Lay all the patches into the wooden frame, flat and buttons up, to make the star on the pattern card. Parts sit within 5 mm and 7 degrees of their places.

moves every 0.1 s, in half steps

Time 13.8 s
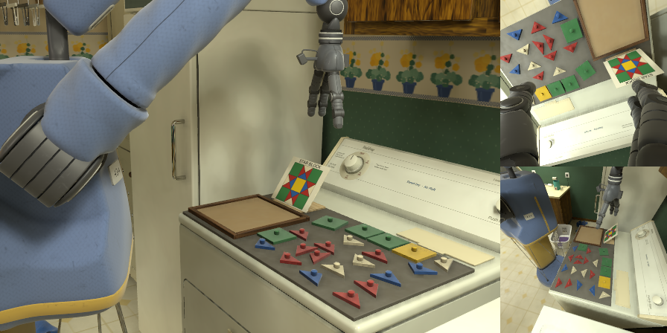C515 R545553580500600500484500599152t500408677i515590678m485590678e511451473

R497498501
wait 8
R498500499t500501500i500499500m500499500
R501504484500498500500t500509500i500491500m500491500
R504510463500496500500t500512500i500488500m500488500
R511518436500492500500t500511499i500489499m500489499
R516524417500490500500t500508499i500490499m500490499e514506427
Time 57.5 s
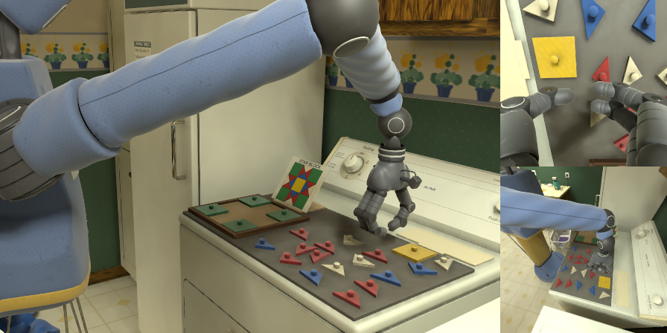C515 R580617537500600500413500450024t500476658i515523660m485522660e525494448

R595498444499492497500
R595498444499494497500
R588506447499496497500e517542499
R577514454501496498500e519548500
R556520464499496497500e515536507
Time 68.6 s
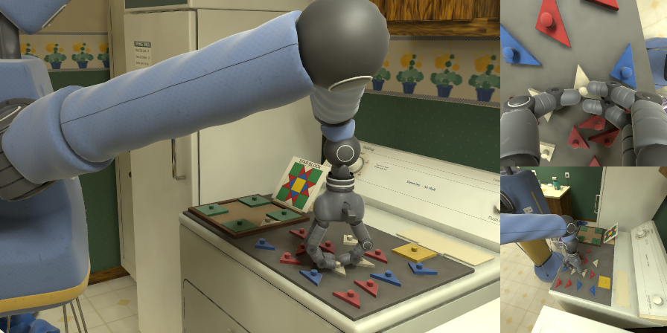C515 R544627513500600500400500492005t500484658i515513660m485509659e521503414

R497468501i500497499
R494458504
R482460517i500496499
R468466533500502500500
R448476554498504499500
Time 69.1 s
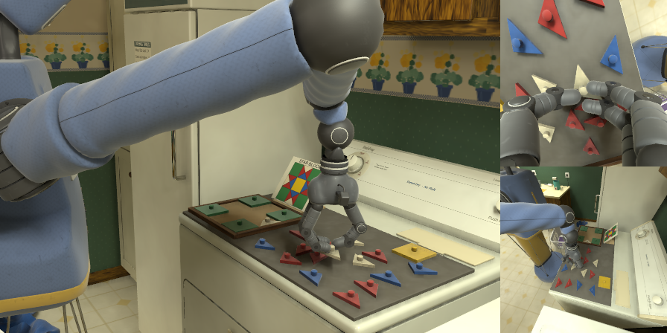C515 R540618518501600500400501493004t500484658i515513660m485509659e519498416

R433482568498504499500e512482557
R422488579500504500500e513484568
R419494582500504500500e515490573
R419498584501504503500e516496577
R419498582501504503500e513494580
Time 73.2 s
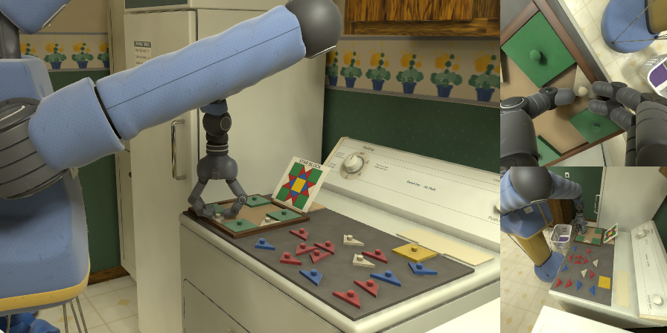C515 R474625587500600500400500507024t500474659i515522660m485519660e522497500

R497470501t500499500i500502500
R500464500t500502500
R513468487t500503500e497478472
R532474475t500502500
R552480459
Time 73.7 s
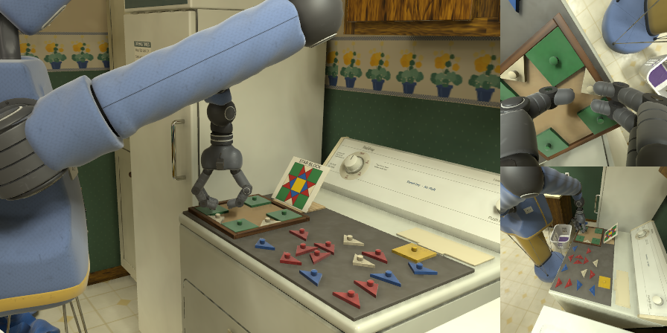C515 R479618584500600500400500507025t500475659i515523660m485522660e521492493

R567484445
R578492438e518498409
R581496435e514500408
R583498435e512504409
R583498435e509506410
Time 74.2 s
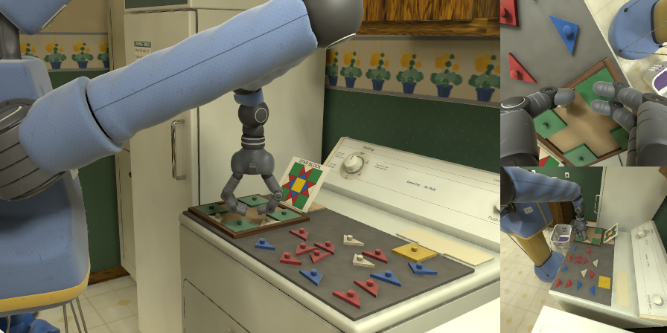C515 R500617567500600500400500507024t500476659i515523660m485522660e524492470

R583496435
R584498433
R584498433
R584498433e499508423
R583498435e495504429
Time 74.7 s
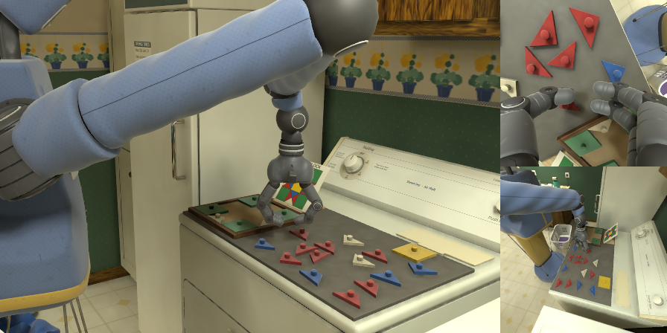C515 R520617550499600500400499507024t500476659i515523660m485522660e525494448

R583496435e493506432
R581496435e495510435
R584496433e494510437
R583498435e494512443
R581500435e494512449
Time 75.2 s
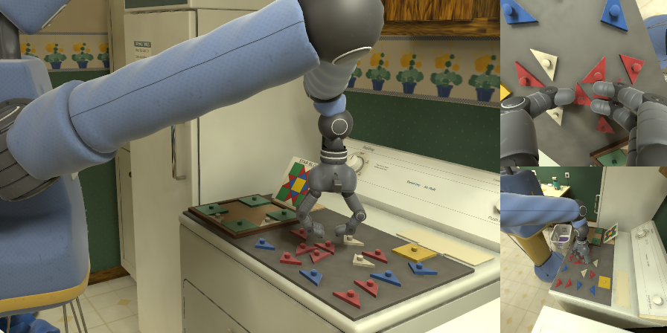C515 R545617531499600500400499507024t500476659i515523660m485522660e523495431

R575506441e496514456
R569514447e499518466
R549518462
R529514476
R511506491
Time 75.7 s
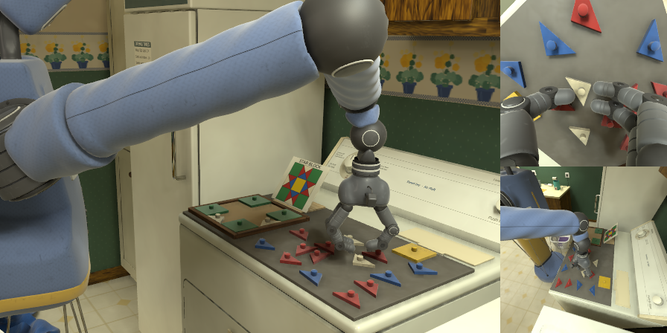C515 R559621520499600500400499507024t500476659i515523660m485522660e522499423

R503500499
hold
hold
R497514501t500504500i500496500m500496500
R497528501t500505500i500495500m500495500
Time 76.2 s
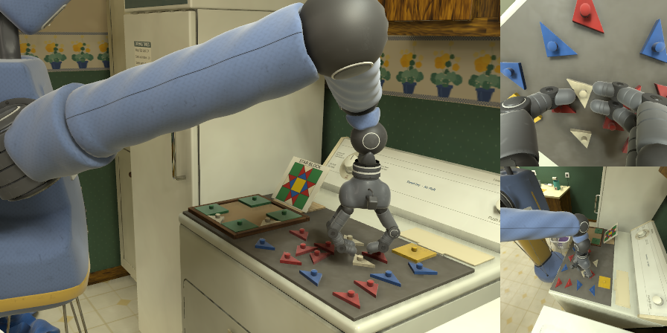C515 R559623519500600499400500507021t500478659i515521660m485521660e523500423

R497532501i500495500m500495500
R497524501t500503500i500495500m500495500
R496512501t500503500i500495500m500495500
Rt500503500i500495500m500495500
Rt500504500i500495500m500495500
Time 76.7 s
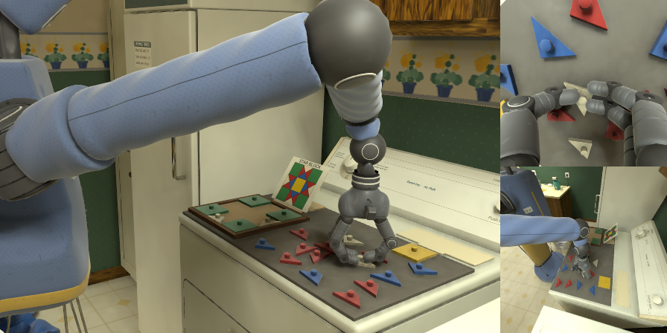C515 R559628519500600499400500507008t500483659i515514660m485514660e524503423

Rt500501500i500495500m500498500
Rt500499500i500495500m500500499
Rt500501499i500500499m500499499
Rt500503499i500500499m500497499
Rt500503499i500500499m500496499
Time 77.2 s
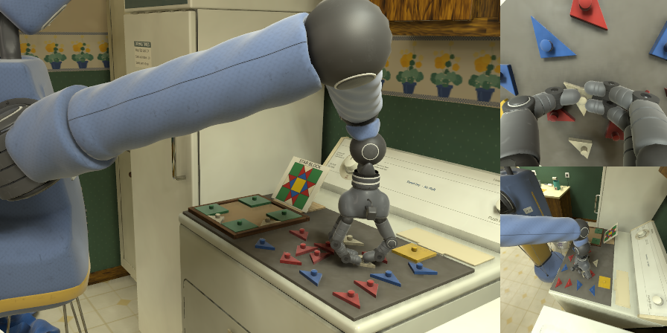C515 R559628519500600499400500507006t500484659i515510660m485513660e524503423

R497490501
R497480501t500503498i500499499
R497466501e492484497
R494458504i500499500e492478499
R487460521500498500500m500496498e496480511
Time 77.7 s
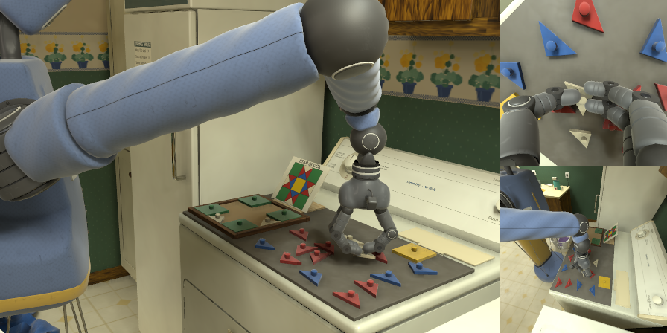C515 R559621520500600500400500507004t500484658i515509659m485513661e523500423

R478468541
R465478566500496500500
R456482586500494500500
R450488597500494500500e513492580
R447492600500496500500e511492586
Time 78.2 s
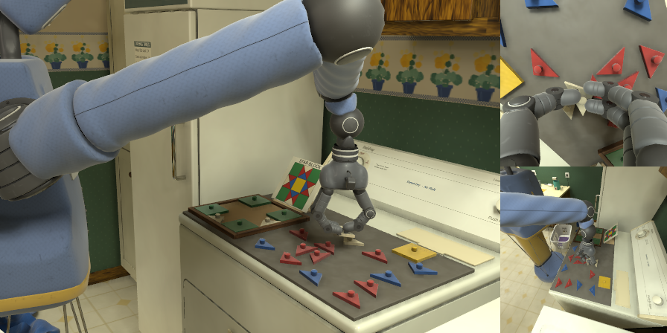C515 R549617540500600499400500503004t500484658i515509659m485513661e525496437

R447496600500494500500e510496588
R446498602500494500500e510502588
R446496602500494500500e508504589
R446498602502494501500e503504590
R446498602502494501500
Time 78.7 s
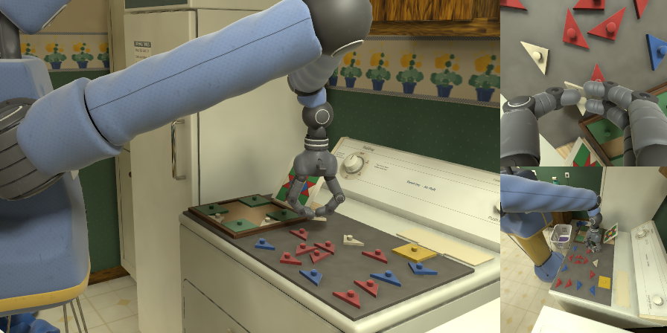C515 R537617564500600499400500498004t500484658i515509659m485513661e526494461

R447498600500496500500
R446496602501496498500
R446496602503494499500e489504595
R444498602502494501500e485504594
R447498600502494501500e482508595
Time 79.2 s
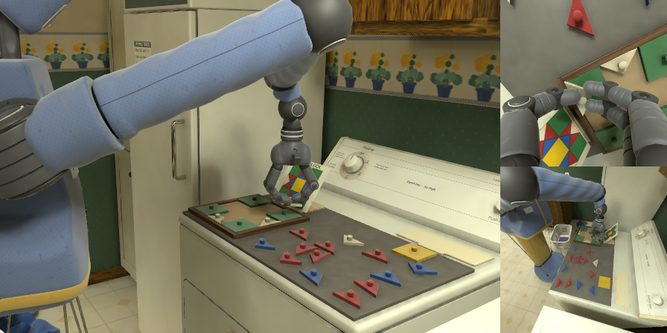C515 R524616591500600499400500494004t500484658i515509659m485513661e523494487

R451506593500494500500
R457512583
R467512561503498499500
R478510539503498499500
R488506517
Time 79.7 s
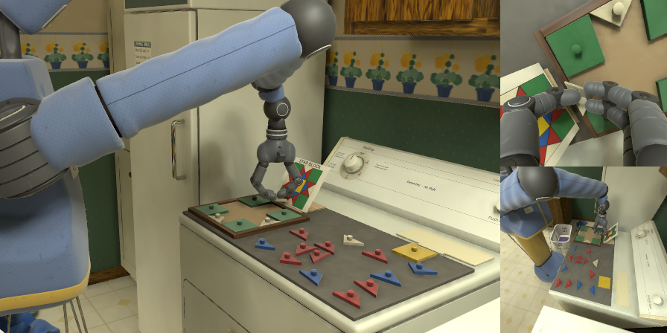C515 R515619609501600500400500490004t500484658i515509659m485513661e520498505

R494502506
hold
hold
R496508501
R496518501
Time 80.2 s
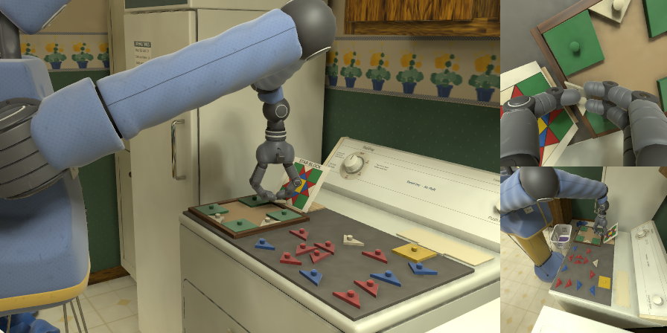C515 R514621610500600500400500490004t500484658i515509659m485513661e520499506

R497522501500498500500
R497518501
R497512501
R497508501
R499504502
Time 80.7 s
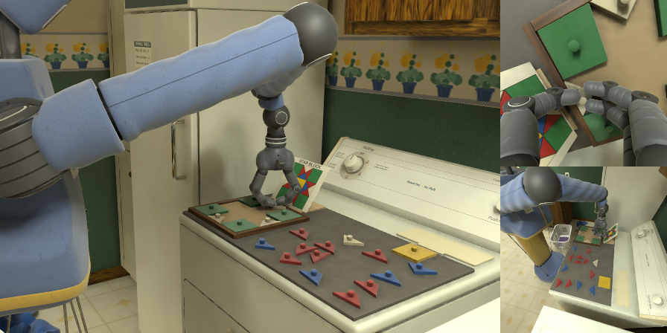C515 R514625610500600500401500489004t500484658i515509659m485513661e521502507

R499502504
R501500504t500502500m500495498
hold
hold
hold
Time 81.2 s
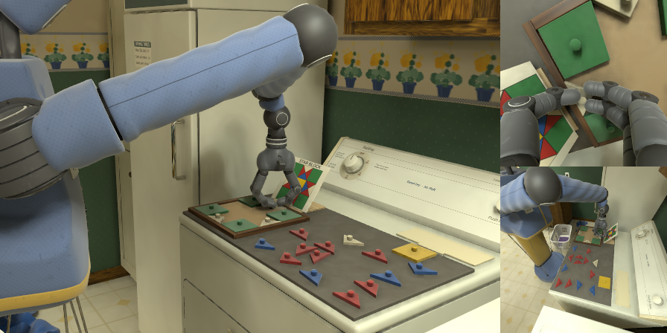C515 R515626610500600500401500489004t500484659i515509659m485512661e521502507

R497500501t500501499m500498499
R497502501t500500499m500501500e498500506
Rt500498500i500502500m500502500
Rt500497500i500503500m500503500
Rt500496500i500505500m500504500
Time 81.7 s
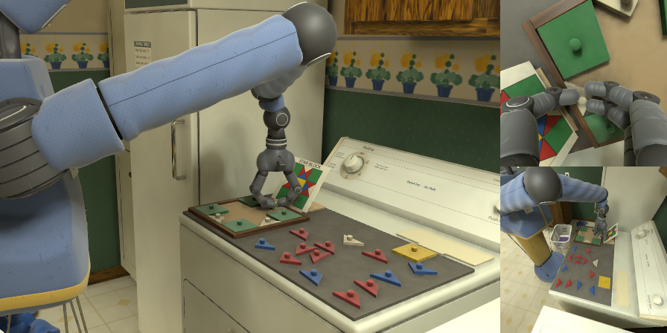C515 R515626610500600500401500489009t500482659i515511659m485515660e521501508

Rt500492500i500511500m500509500
R498490499t500491500i500511501
R497482501t500492500m500507500
R497470501t500499500m500503500
R499462497t500503500m500501500
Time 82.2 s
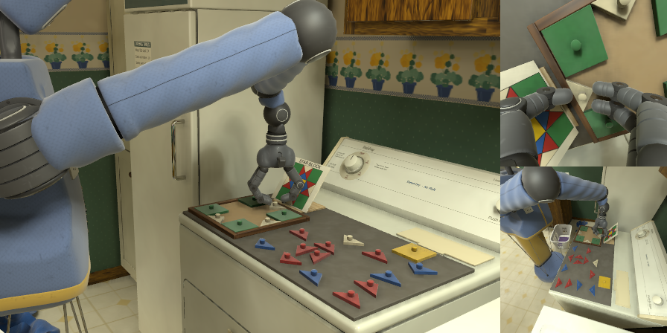C515 R515622610500600500401500489027t500473659i515522660m485523660e520500507

R509464486500498500500m500499500
R523474470500496500500
R538484450500494500500
R550486433500492500500e512486439
R558490423498490499500
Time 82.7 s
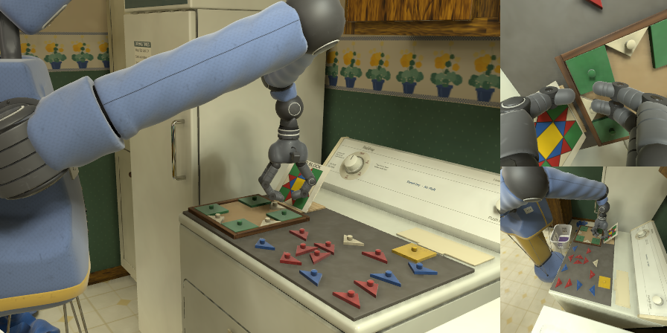C515 R524617598500600500401500484024t500476659i515522660m485523660e522495496

R561492419498490499500
R559498419500490500500
R562498418500490500500
R562498416498490499500e509496429
R562496418498490499500e505494436
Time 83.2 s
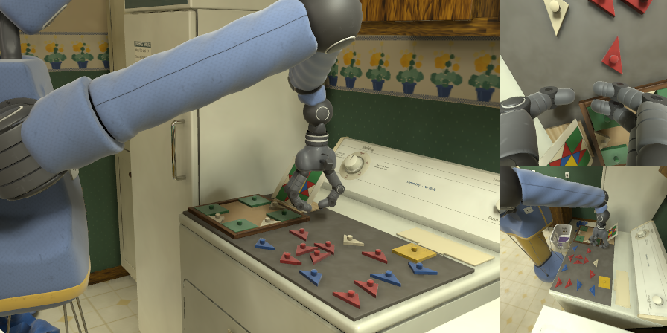C515 R541617576500600500403500475024t500476659i515522660m485523660e525494475

R561496419498490499500e504496434
R561500419498490499500e505502436
R557508424498492499500e505506442
R550516435500492500500e506512451
R537516453
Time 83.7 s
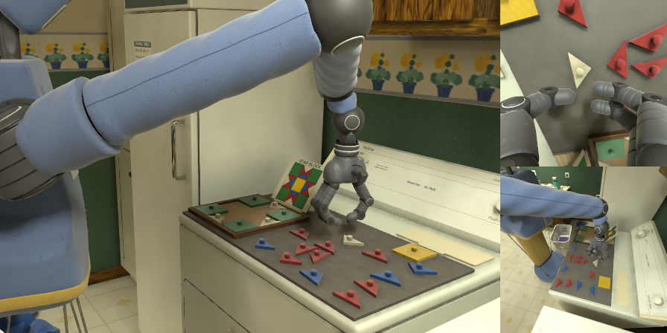C515 R555619558500600500405500468024t500476659i515522660m485523660e526493459

R523512470499496497500
R509506486
hold
hold
R497514501t500504500i500496500m500495500
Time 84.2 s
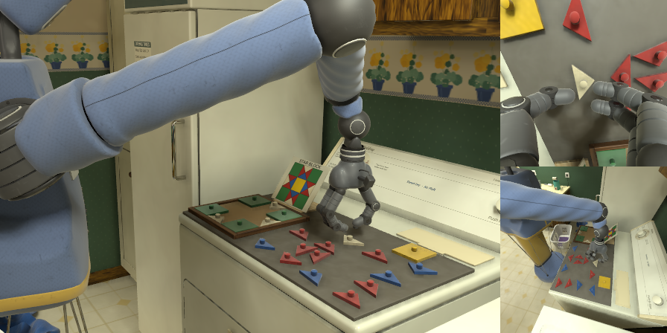C515 R558621553501600500406500466024t500476659i515522660m485522660e526494456

R497530501i500495500
R497534501t500504500i500495500m500495500
R499524502t500504500i500495500m500495500
R497510501i500495500m500495500
Rt500503500i500495500m500495500
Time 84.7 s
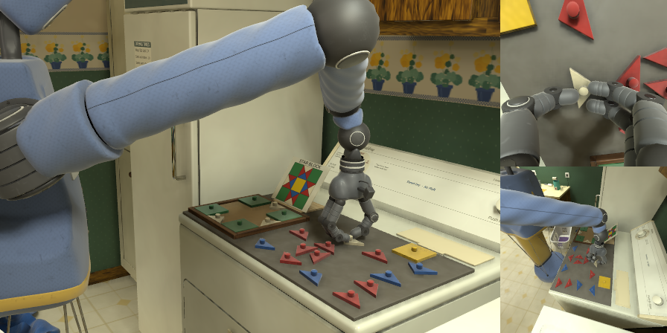C515 R558628553501600499406500466010t500482659i515514660m485514660e528499457

Rt500504500i500495500m500495500
Rt500504500i500498500m500495500
Rt500499500i500501500m500495500
Rt500501499i500498499m500499499
Rt500502498i500496498
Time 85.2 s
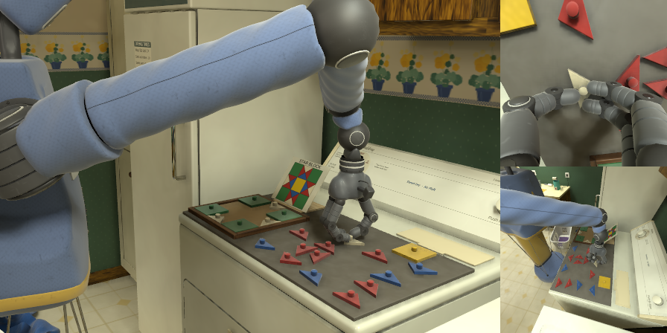C515 R558628553501600500406500466005t500483659i515513661m485509660e528499456

Rm500501499
R497490501t500503498i500496498m500499499
R497480501
R497466501t500503499
R494458504500498500500
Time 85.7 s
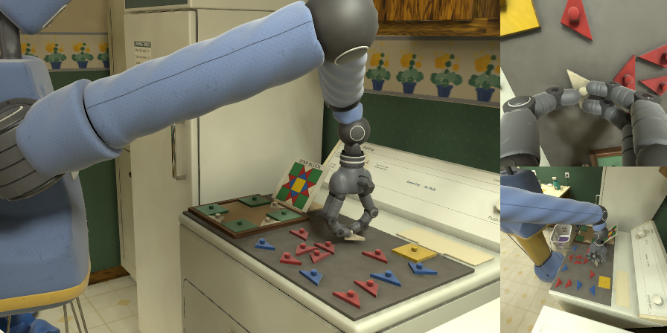C515 R558623553501600500406500466004t500484658i515513660m485508659e527497456

R480460514500492500500e490476509
R463468528500482500500
R442476548498470499500
R424480561498460499500
R413488570500454500500e489482557
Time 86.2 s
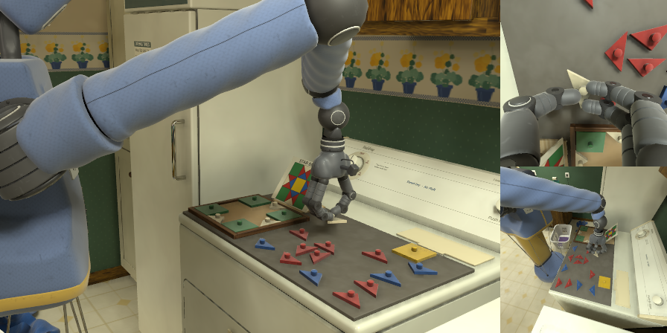C515 R548617563501600499415500448004t500484659i515513660m485508659e524490463

R409496568499452502500e488484561
R408498572499450502500e488486568
R408496572500450500500e487488569
R408496572500452500500e484488571
R408498572500452500500e482490572
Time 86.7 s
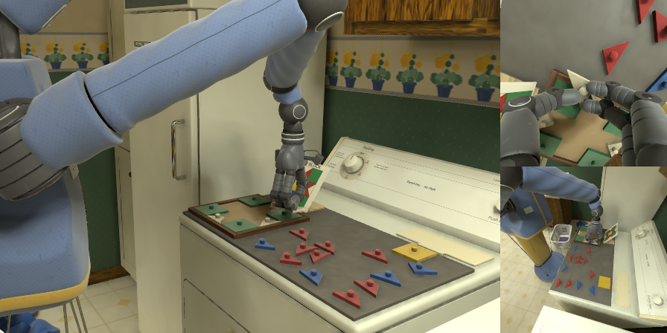C515 R522617583501600499449500414004t500484659i515513660m485508659e520485481

R408498572502452501500e479490575
R408498572501452503500
R408498572499452502500
R408498572500450500500
R408498572500450500500
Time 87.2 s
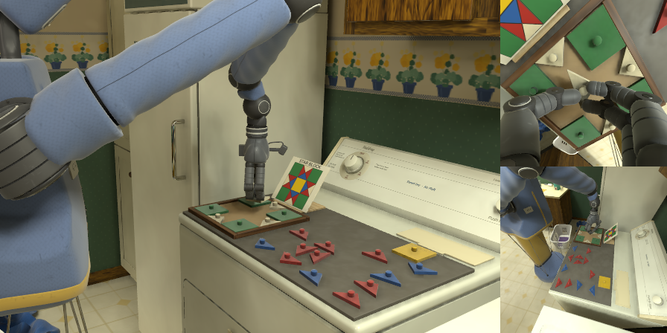C515 R499617602501600499492499400004t500484659i515513660m485508659e513481502

R410498571502452501500e461492578
R416504567502456501500e462496574
R425510559500460500500e466502569
R445514545499470502500e478508554
R465512528501482503500
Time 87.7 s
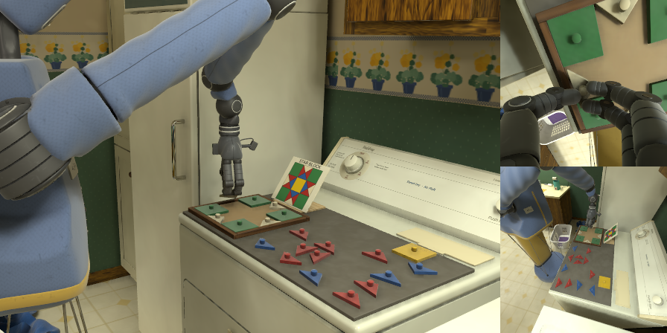C515 R481619617500600499526499403004t500484659i515513660m485508659e503480521

R483506511502492501500
hold
hold
R498498499
hold
hold
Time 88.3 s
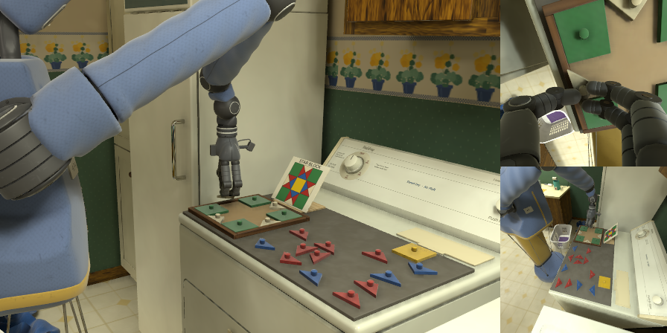C515 R479620618500600500528500404004t500484659i515513660m485508659e502481523

hold
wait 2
R499508502500502500500
R499518502500506500500
R499524502
R497520501
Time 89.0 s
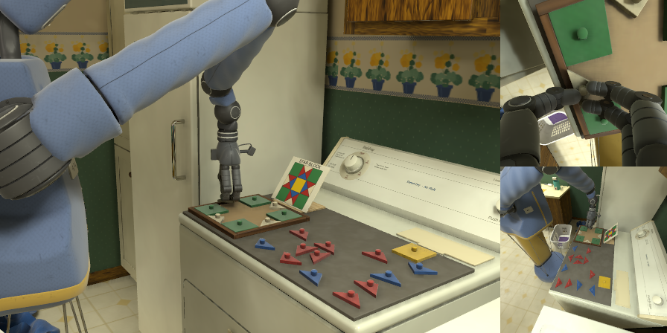C515 R480624618500600500525500403004t500484659i515513660m485508659e503483524

R497514501
R497508501
R497502501
R495500503
R494500504
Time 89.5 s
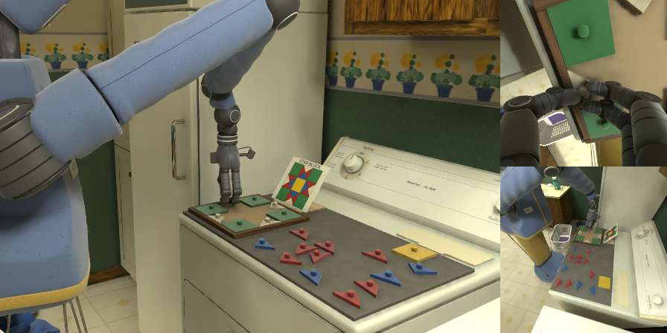C515 R479626618500600500526500403004t500484659i515513660m485508659e504485525

hold
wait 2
R497500501t500501500i500498499
R497502501t500501500i500499500
Rt500498500i500501500m500502500
Rt500497500i500503500m500503500
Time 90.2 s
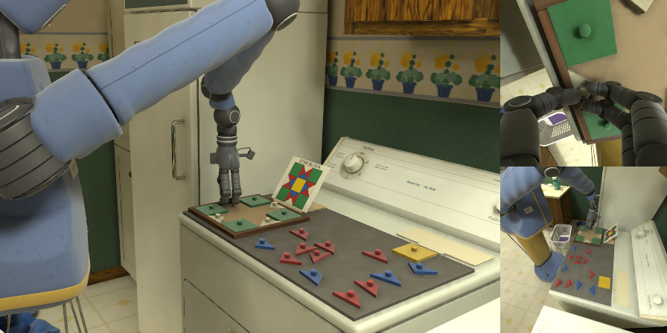C515 R479626619500600500525500403004t500484659i515514660m485508659e504485525

Rt500495500i500504500m500505500
R497498501t500492500i500509500m500511501
R497492501500502500500t500491501i500510500m500511501
R498482499t500493500i500509500
R498470499t500499500i500502500
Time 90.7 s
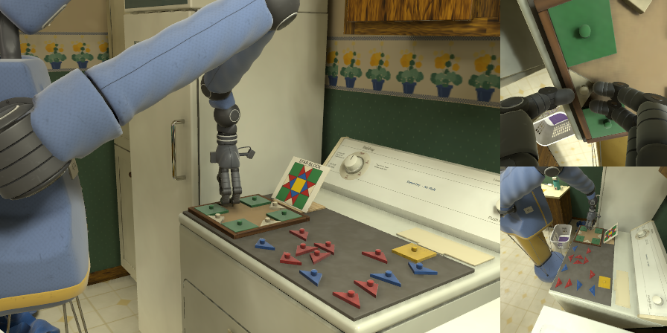C515 R479625619500600500525500403026t500474659i515524660m485521660e504485525

R499462497i500499500m500502500
R506468483t500502500
R515476461
R528482438t500501500e518480441
R538484420
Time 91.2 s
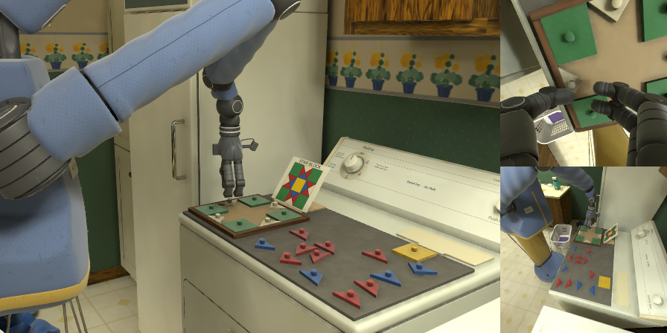C515 R481618614500600500525500403025t500475659i515523660m485522660e505479516

R542490407
R544494403
R544498401e526490410
R544498401
R542498402498500499500
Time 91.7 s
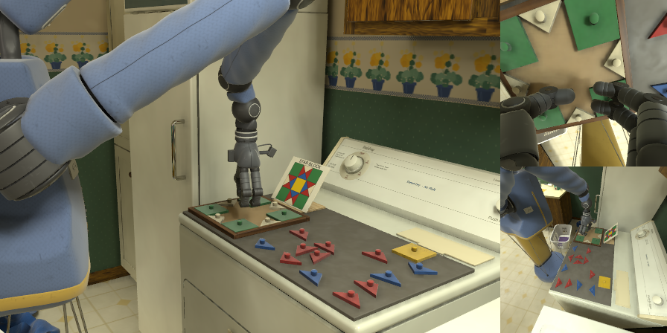C515 R495617586500600501525501403025t500476659i515523660m485522660e512475491

R544500403
R545498403e513496407
R545498403e509496406
R544496403e505498405
R544498403e505502405
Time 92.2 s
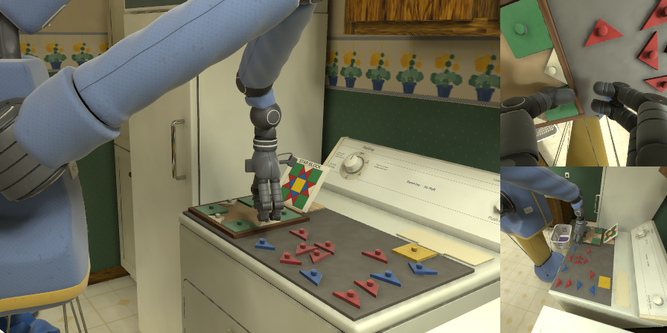C515 R507617560500600500525500403025t500476659i515523660m485522660e515474465

R543498405e501504403
R544498403e497506402
R544498403e495508403
R545496403e492508404
R544498403e488510405
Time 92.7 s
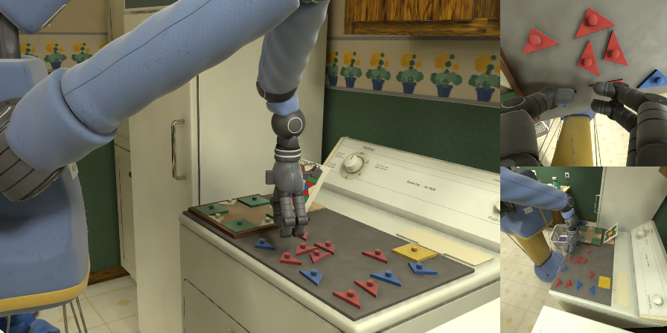C515 R519617534500600500525500403025t500476659i515523660m485522660e514475438

R544498403e485512406
R544498403e490534397
R545496405e502570382
R546498402e501582380
R546498402
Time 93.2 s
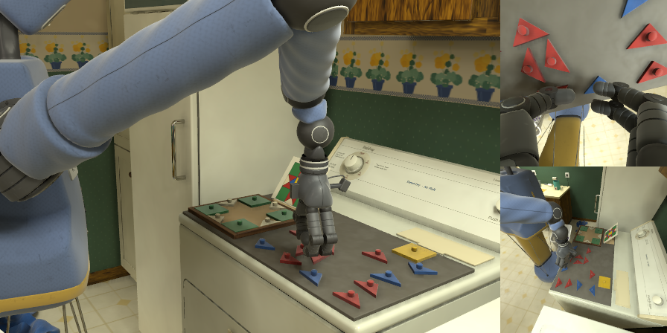C515 R531617508500600501525501403025t500476659i515523660m485522660e511487409

R545498403
R542498407
R540506414e472524433
R535514423e481538439
R526516443e494554449
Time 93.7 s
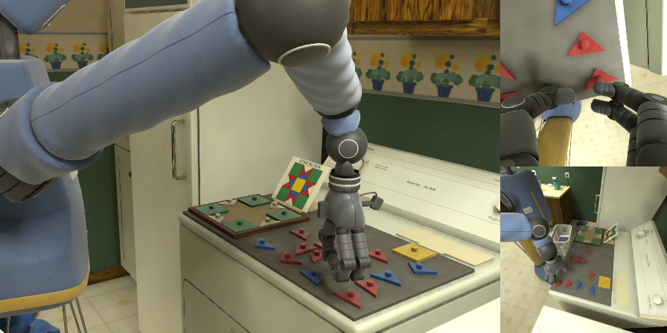C515 R542619484500600500525500403025t500476659i515523660m485522660e504495388

R517514463e499546466
R508508484
hold
R497496503
hold
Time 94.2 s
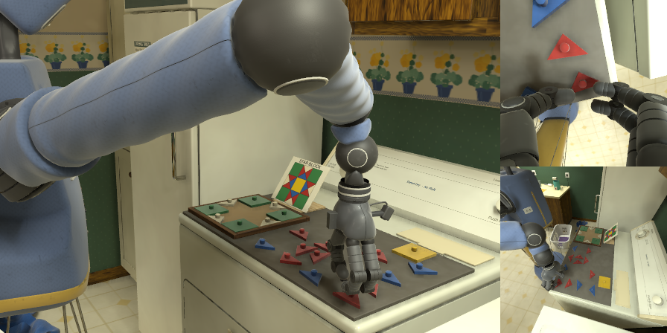C515 R544621478500600500525500403025t500476659i515523660m485522660e503500384

R497500501t500504500i500496500m500496500
R497514501t500505500i500495500m500495500
R497528503i500495500
R497530503t500503500i500495500m500495500
R499522502t500503500i500495500m500495500
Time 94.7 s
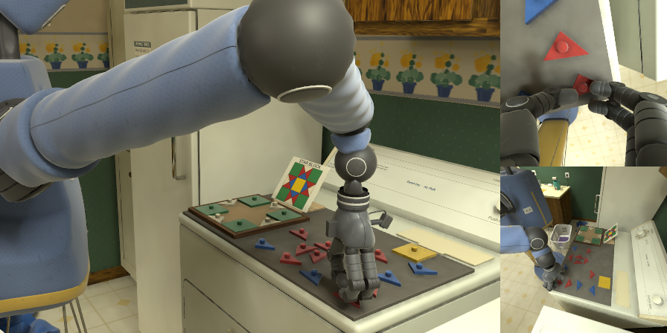C515 R544626478500600499525500403014t500481659i515517660m485517660e505503385

R497510501t500503500i500495500m500495500
Rt500504500i500495500m500495500
Rt500504500i500499500m500495500
Rt500499500i500501500m500495500
Rt500500499i500499499m500498500
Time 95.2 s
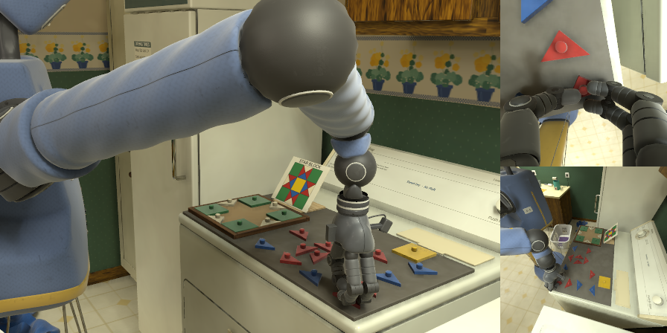C515 R544627479500600500525500403006t500484659i515514660m485511660e505504384

Rt500501499i500497499
R497498501t500503499m500500499
Ri500496499
R497490501t500503499
R497480501
R497468501
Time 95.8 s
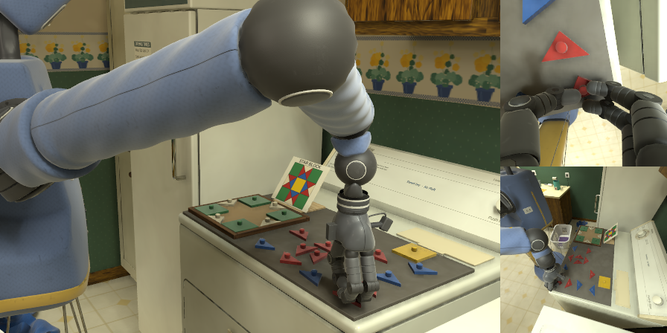C515 R545626478500600500525500403004t500485659i515513660m485509659e505503384

R494458504500502500500e491482501
R485460518498508499500
R476466538498516499500
R462476563500526500500
R451482581500534500500e526482553
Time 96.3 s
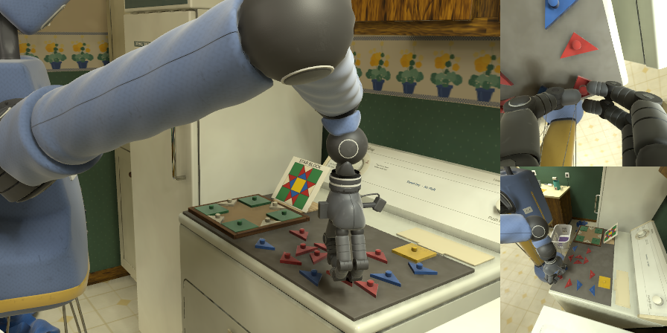C515 R541618484500600499517499401004t500485659i515513660m485509659e506498389

R444490591500538500500e532482568
R440494596499540502500e534484573
R439496598501540503500e535490577
R441496598502540501500e534492581
R442498596502540501500e531492582
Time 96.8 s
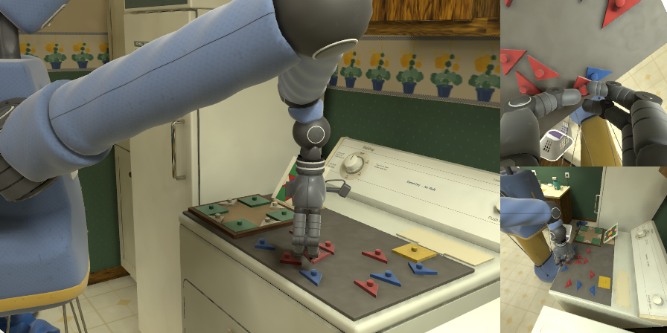C515 R526617511500600499478499402004t500485659i515513660m485509659e515492410

R440498596502542501500e527494587
R440498596502542501500e525494589
R439496598502540501500
R440496596500540500500
R442498596499540502500
